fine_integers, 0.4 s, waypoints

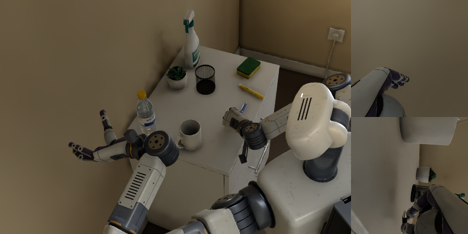R 563 -72 34, 54 -57 -61, 76 64 7, 0, tips 13 36 125, 16 55 127, 6 44 69, -10 40 62, -21 40 56. L 416 470 466, 97 24 4, 20 -88 43, 96, tips 15 12 123, 21 -106 124, 4 -106 125, -13 -107 122, -28 -104 102. Base. Camera -370 485 1360, 61 -20 -76, -42 -90 -9
56253,-7242,3378,9854,20336,-3926,0,1344,3623,12503,1616,5528,12660,609,4367,6897,-976,4034,6182,-2121,4024,5558,41552,46992,46600,19632,6961,21579,9600,1502,1196,12309,2112,-10565,12424,396,-10618,12530,-1257,-10691,12154,-2814,-10438,10221,0,0,0

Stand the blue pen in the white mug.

56220,-7218,6387,9867,20338,-3946,0,1516,4403,12295,1737,4712,12434,607,4362,6857,-978,4132,6019,-2072,4048,5519,41539,46999,46574,19634,6963,21576,9600,1502,1195,12310,2112,-10563,12425,396,-10617,12531,-1257,-10692,12153,-2814,-10438,10222,-2,4,1
